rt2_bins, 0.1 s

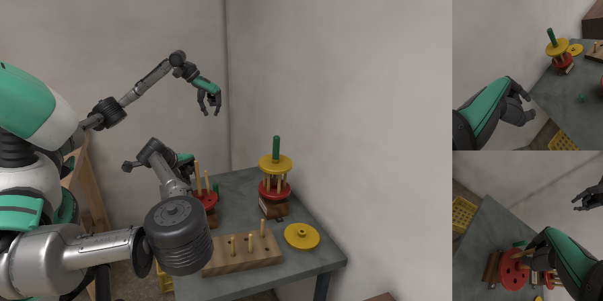R 456 88 161, 34 -9 -94, 45 89 8, 0, tips 15 39 125, 16 56 125, 7 44 72, -10 40 64, -21 39 58. L 618 284 305, 0 0 -100, -89 46 0, 9, tips 15 -29 124, 16 -64 126, 7 -43 74, -10 -40 66, -21 -39 60. Base. Camera 296 -659 687, 32 81 -48, 92 -39 -4

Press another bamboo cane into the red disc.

0 128 128 126 128 128 128 254 128 128 128 128 128 128 128 128 128 128 128 128 128 128 128 128 128 128 128 128 128 231 128 128 128 128 128 128 128 128 128 128 128 128 128 128 128 128 128 128
